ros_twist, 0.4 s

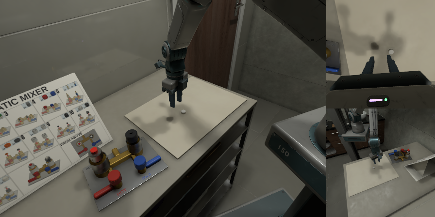R 320 -456 96, 1 0 -100, -84 -54 -1, 37. Base. Camera 542 142 571, -21 -76 -62, -94 32 -8

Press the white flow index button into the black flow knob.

twist: {linear: {x: -0.083, y: -0.040, z: -0.093}, angular: {x: 0.00, y: 0.00, z: 0.00}}
gripper: {position: 0.037}
cmd_vel: {linear: {x: 0.000, y: 0.000}, angular: {z: 0.000}}
